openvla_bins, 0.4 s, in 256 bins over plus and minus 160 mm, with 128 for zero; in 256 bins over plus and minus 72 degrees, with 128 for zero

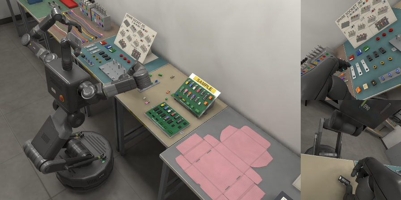R -200 -87 1957, -4 71 71, -99 6 -12, 11, tips 18 28 107, 18 66 108, 7 43 74, -10 40 66, -21 39 59. L -605 -528 2065, -5 71 70, -70 48 -53, 96, tips 15 12 123, 21 -106 124, 4 -106 125, -13 -107 122, -28 -104 102. Base. Camera 1346, 5 -71 -70

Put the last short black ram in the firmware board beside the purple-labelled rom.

127 140 135 128 128 128 30 128 128 128 128 128 128 128 128 128 128 128 128 128 128 128 128 128 128 128 128 128 255 128 128 128 128 128 128 128 128 128 128 128 128 128 128 128 128 128 128
